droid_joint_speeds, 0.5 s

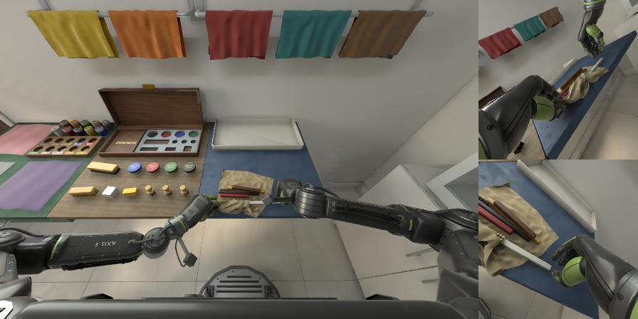R joints 47 52 -80 130 16 -79 80, 396 -163 841, 4 0 -100, 100 1 4, 13, tips 13 33 123, 24 62 127, 2 59 126, -13 60 122, -28 62 109. L joints 39 59 -97 125 -55 -38 105, 362 91 832, 46 -36 -81, -63 50 -59, 0, tips 17 -49 121, 20 -59 126, 4 -50 124, -13 -48 122, -28 -50 110. Torso joints 439. Base. Head 0 49. Camera 100 0 1405, 66 0 -75, 0 -100 0

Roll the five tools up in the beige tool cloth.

[-0.07, 0.12, -0.04, 0.17, -0.23, 0.13, -0.02, 0.66, 0.001, -0.016, 0.002, -0.004, 0.014, -0.002, 0.002, 0.019, 0.000, 0.000, 0.019, 0.000, 0.000, 0.018, 0.000, -0.11, -0.08, -0.04, 0.09, 0.00, -0.17, -0.15, 1.00, 0.000, 0.000, 0.000, 0.000, 0.000, 0.000, 0.000, 0.000, 0.000, 0.000, 0.000, 0.000, 0.000, 0.000, 0.000, 0.000, 0.000, 0.000, 0.000, 0.00, 0.00]
